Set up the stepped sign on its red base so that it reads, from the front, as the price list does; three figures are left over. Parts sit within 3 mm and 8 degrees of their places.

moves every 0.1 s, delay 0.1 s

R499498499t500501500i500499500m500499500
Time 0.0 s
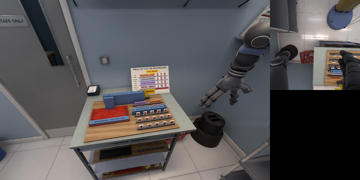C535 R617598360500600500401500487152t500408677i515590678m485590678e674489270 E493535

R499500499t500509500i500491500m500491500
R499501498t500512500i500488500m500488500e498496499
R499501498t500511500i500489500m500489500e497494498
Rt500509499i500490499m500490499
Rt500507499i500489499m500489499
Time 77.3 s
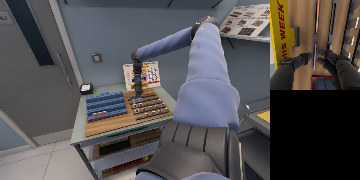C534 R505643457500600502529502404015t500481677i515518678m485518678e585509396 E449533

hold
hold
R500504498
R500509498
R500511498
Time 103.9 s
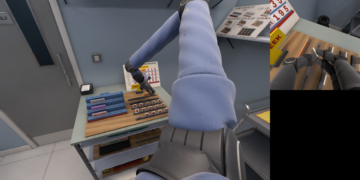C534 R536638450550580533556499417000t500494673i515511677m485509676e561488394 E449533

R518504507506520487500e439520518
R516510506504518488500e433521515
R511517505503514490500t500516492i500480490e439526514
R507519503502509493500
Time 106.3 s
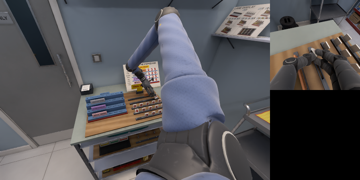C534 R544647453556581481481490402000t500492675i515509676m485506675e540499403 E449533

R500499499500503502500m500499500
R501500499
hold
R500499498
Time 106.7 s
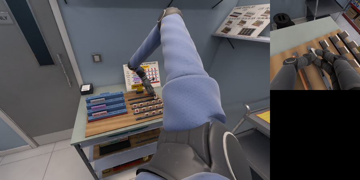C534 R544647454551583477476489404000t500492675i515509676m485506675e543500403 E449533

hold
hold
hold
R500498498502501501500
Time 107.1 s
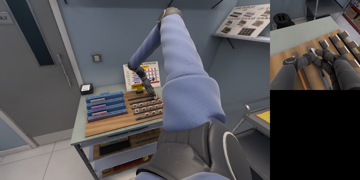C534 R544648454551583477476489404000t500492675i515509676m485506676e543500403 E449533

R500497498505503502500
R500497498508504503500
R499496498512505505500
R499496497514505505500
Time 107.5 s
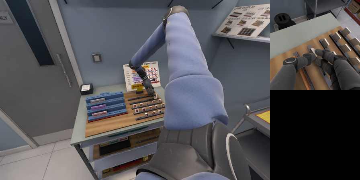C534 R544647454548586483472496404000t500492675i515509676m485506676e550498402 E449533

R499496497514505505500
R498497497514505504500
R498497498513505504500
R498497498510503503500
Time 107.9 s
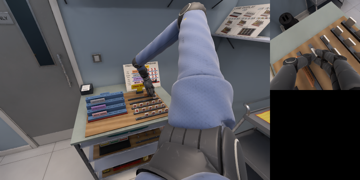C534 R543647454541591498464514408000t500492675i515509676m485506676e566496397 E449533

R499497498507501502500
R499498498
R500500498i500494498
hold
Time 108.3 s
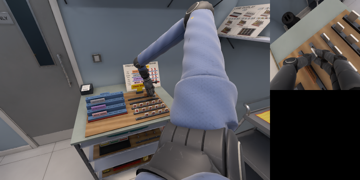C534 R542646454538592505462521410000t500492675i515509676m485506676e572496395 E449533

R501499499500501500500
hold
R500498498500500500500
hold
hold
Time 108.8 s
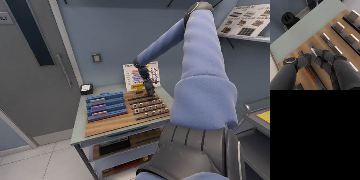C534 R542647454539592505461521410000t500492675i515509677m485506676e572496395 E449533

hold
R500499499
R500501499500499499500
R500502498
R500502498500499499500
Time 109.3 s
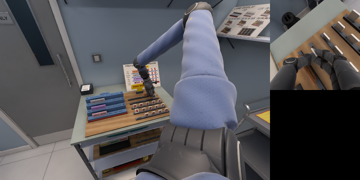C534 R542648454539592505462521410000t500492675i515509677m485506676e572496395 E449533

R500502498
R500503499
R500503499
R500502499
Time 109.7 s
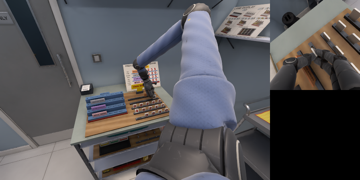C534 R542649454540592505463521410000t500492675i515509677m485506676e570497396 E449533

R500501498
R500501498
hold
hold
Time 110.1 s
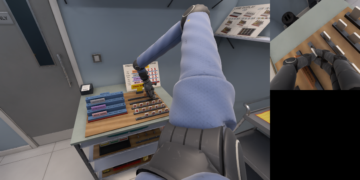C534 R542651454540592505463521410000t500492675i515509677m485506676e570498397 E449533

hold
Rt500502499i500497499
Rt500500499i500499500m500499500
Rt500498500i500502500m500502500
Rt500497500i500503500m500503500
Rt500496500i500504500m500505500
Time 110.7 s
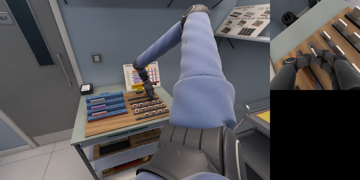C534 R542651454540592505463521410000t500491675i515510677m485506676e570498397 E449533

Rt500493501i500506500m500506501
Ri500505501m500507502
Rt500495501m500506502
R501495499500499500500t500497501i500502501
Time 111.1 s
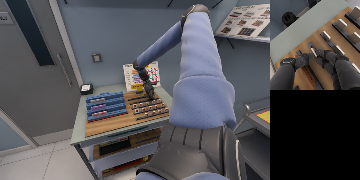C534 R542651454540592505463521410007t500484676i515515677m485512676e570498397 E449533

R501489499m500503501
R501483498499496502500e500486493
R502478497499489506500e502470483
R503477497498482510500e503460475
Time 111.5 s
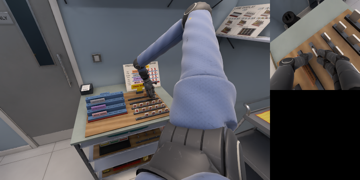C534 R543648454539592506466520408013t500482676i515517678m485517678e571494394 E449533

R506480496496477512500e502457472
R507483497494473514500e512467473
R508487499493471515500t500499500e528485478
R508493499492472515500e534500485
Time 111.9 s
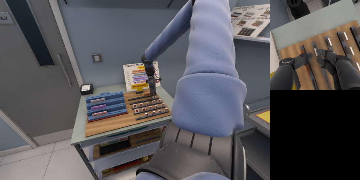C534 R544640454521597510494511401013t500482676i515517678m485517678e573476383 E449533

R506500499492477512500
R504505499494483508500
R501509499497491504500
R500509498
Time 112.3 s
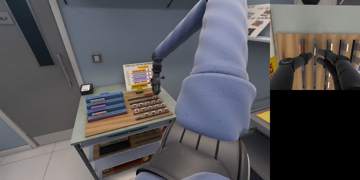C534 R546640453502600503528502404014t500481676i515517678m485517678e582476378 E449533

R500505498
R501501498500500500500
hold
R500499499
